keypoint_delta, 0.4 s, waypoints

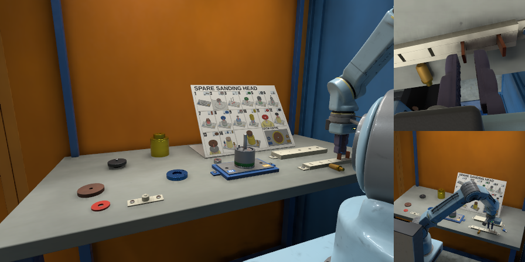R 458 181 627, 1 100 0, 94 -1 33, 15. Camera 229, 0 18 98, 100 1 0

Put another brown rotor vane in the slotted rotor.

R502505501500500500500500500
